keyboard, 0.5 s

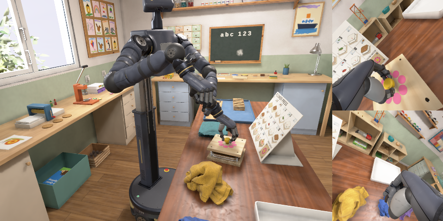R 122 255 711, 0 100 0, 82 0 -58, 0, tips 21 44 80, 17 48 125, 6 43 74, -10 40 66, -22 39 60. L 300 531 987, 1 100 0, -88 1 47, 23, tips 16 -28 124, 23 -65 125, 7 -67 125, -10 -43 56, -22 -41 51. Base. Camera 629, -2 34 94, 100 5 0

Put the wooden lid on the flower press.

L> a1 f18 x15
